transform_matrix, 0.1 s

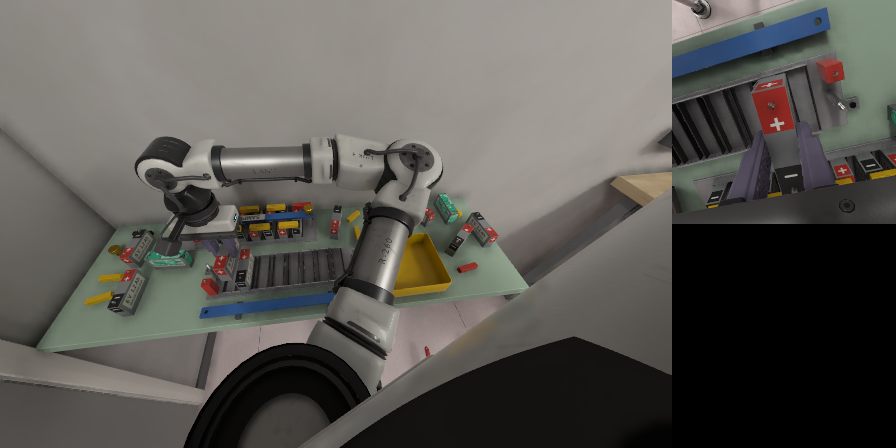R 605 47 128, -1 0 -100, 40 92 0, 24. Base. Head -28 48. Camera 240 -37 543, 59 -31 -75, -47 -88 0
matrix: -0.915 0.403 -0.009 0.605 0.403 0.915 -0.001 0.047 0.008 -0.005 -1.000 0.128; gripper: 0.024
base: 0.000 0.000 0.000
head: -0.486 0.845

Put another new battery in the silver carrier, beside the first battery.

matrix: -0.930 0.367 -0.008 0.598 0.367 0.930 -0.001 0.004 0.007 -0.004 -1.000 0.113; gripper: 0.000
